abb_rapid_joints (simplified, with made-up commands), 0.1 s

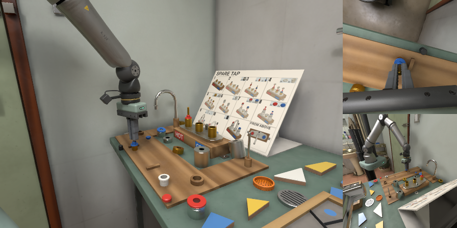R joints -36 38 -27 106 25 42 3, 527 134 60, 0 0 -100, 14 99 0, 7. Torso joints 461. Base. Camera 76 -345 285, 80 56 -23, 56 -82 -4
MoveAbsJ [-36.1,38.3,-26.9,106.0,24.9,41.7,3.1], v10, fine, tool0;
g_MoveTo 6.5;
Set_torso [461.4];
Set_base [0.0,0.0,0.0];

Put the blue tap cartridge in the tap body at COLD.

MoveAbsJ [-36.3,37.6,-27.2,106.0,24.5,42.3,3.4], v30, fine, tool0;
g_MoveTo 0.5;
Set_base [-0.1,-0.2,0.0];
